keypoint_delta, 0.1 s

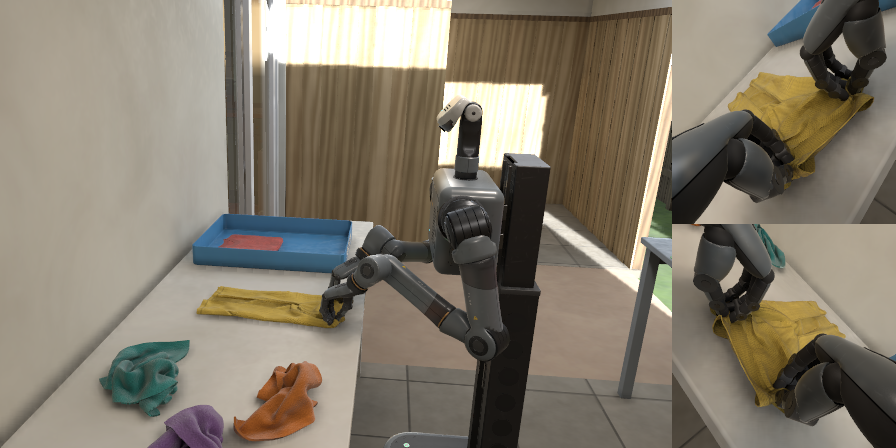R 46 784 1700, -7 100 -1, -97 -7 -25, 0, tips 16 45 121, 24 57 124, 6 57 123, -13 53 121. L 25 783 1560, -6 100 3, 89 7 -46, 0, tips 18 -46 120, 25 -59 124, 6 -56 123, -13 -53 121. Base. Camera 1605, 1 30 95, 100 -3 0

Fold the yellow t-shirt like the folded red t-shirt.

R495487501t504524487i499483493m500491496r500500500 L495488500t503479489i498520492m500508497r500500500 B500500500
